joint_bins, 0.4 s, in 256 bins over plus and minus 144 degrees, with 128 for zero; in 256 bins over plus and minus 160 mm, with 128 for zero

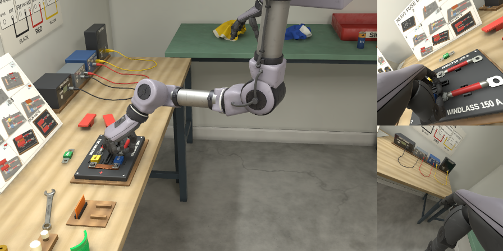R joints -26 60 114 35 -44 31, 407 -475 183, 0 0 -100, 100 0 0, 96, tips 15 -12 123, 26 105 124, 5 106 125, -16 106 122, -40 102 103. L joints -2 -1 85 -28 -57 49, 455 326 32, -1 -1 -100, -77 -64 1, 1, tips 14 -34 108, 22 -57 109, 5 -44 67, -12 -41 60, -27 -38 54. Torso joints 638. Base. Camera -303 1189 704, 46 -76 -46, -86 -50 -3

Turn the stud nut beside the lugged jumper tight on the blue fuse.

128 128 128 128 128 128 255 128 128 128 128 128 128 128 128 128 128 128 128 128 128 128 128 140 132 171 128 73 1 128 126 127 128 130 126 128 127 127 128 127 127 128 128 127 128 128 128 128
